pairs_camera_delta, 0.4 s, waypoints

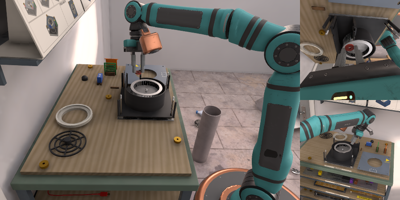R -49 -126 919, 0 98 20, 94 -7 34, 25. Camera 560, 7 -83 -56

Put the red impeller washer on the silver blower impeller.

position x=+36 y=+57 z=-33 rotation rx=-0.2 ry=+3.3 rz=-2.7 grip=-3
